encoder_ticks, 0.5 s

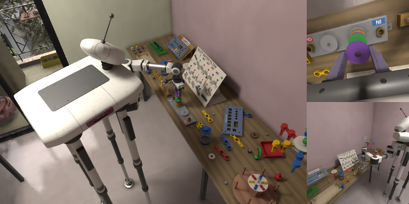R joints -62 90 87 122 88 93 138, 650 4 152, 1 0 -100, 31 95 0, 47. Torso joints 672. Base. Camera -228 -920 1334, 41 58 -70, 76 -65 -10
1346,3077,3032,3440,3050,3101,3613,47,672,0,0,2048

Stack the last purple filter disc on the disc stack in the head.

1348,3074,3045,3444,3066,3093,3602,39,672,0,0,2048
